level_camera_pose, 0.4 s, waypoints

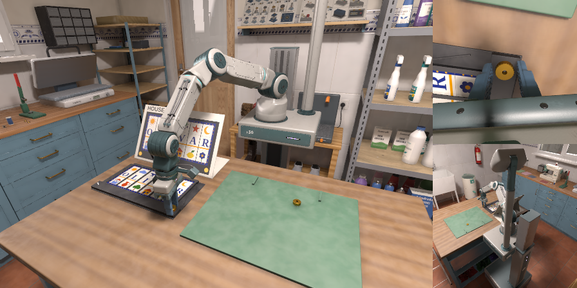R -159 503 594, 0 100 0, -23 0 -97, 33. Base. Camera 531, -1 43 90, 100 3 0
R460626398500600500477500403033 B500500500

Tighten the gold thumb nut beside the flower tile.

R460626399500600500461500408000
